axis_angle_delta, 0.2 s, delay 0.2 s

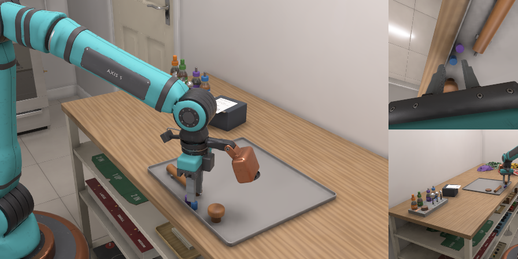R 560 -374 53, 0 0 -100, 64 77 0, 33. Base. Camera 275 -1255 680, 28 86 -44, 95 -30 0

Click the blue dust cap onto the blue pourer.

position: 0.1 0.0 -2.6; rotation: -0.37 -0.93 -0.06 0.1
